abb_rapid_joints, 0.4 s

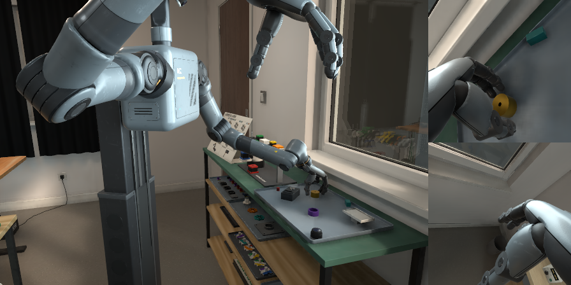R joints 0 81 40 103 -102 95 -165, 456 -441 523, 0 0 -100, 98 -18 0, 96, tips 17 -13 122, 29 106 123, 6 107 125, -18 107 121. L joints 8 33 -28 84 -4 -63 62, 560 355 28, -7 12 -99, -88 -48 0, 50, tips 17 -13 124, 27 -80 125, 6 -80 125, -13 -40 67. Torso joints 806. Base. Camera 465 -928 515, -25 94 -21, 97 26 -2
T_ROB_R: MoveAbsJ [-0.4,81.2,40.4,102.8,-102.1,95.1,-165.2], vmax, fine, tool0;
T_ROB_R: g_MoveTo 96.0;
T_ROB_R: Set_thumb [16.9,-12.7,121.9];
T_ROB_R: Set_index [29.1,106.0,123.5];
T_ROB_R: Set_middle [5.6,107.0,124.6];
T_ROB_R: Set_ring [-18.0,106.8,121.1];
T_ROB_L: MoveAbsJ [8.1,32.8,-28.5,84.3,-4.0,-63.2,62.4], vmax, fine, tool0;
T_ROB_L: g_MoveTo 50.3;
T_ROB_L: Set_thumb [16.9,-13.3,123.7];
T_ROB_L: Set_index [26.6,-80.5,124.8];
T_ROB_L: Set_middle [5.6,-79.6,124.8];
T_ROB_L: Set_ring [-13.1,-40.3,66.8];
Set_torso [806.3];
Set_base [0.0,0.0,0.0];

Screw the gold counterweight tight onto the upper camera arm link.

T_ROB_R: MoveAbsJ [-0.4,81.2,40.4,102.8,-102.1,95.0,-165.2], vmax, fine, tool0;
T_ROB_R: Set_thumb [16.8,-12.7,121.9];
T_ROB_L: MoveAbsJ [8.2,32.6,-28.5,84.2,-4.2,-63.2,62.6], vmax, fine, tool0;
T_ROB_L: g_MoveTo 33.0;
T_ROB_L: Set_thumb [16.9,-24.3,123.7];
T_ROB_L: Set_index [25.6,-69.5,124.8];
T_ROB_L: Set_middle [5.6,-67.6,124.8];
T_ROB_L: Set_ring [-13.1,-40.1,66.3];
